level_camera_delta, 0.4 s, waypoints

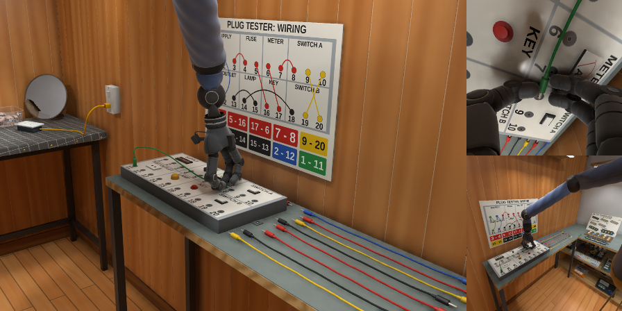R -14 500 1303, 16 99 -1, 50 -7 86, 13, tips 0 -19 159, 15 16 160, -15 17 160. Base. Camera 546, 0 30 95, 100 -1 0

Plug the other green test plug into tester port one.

R481500513500500500501i500500500m500500500 B500500500
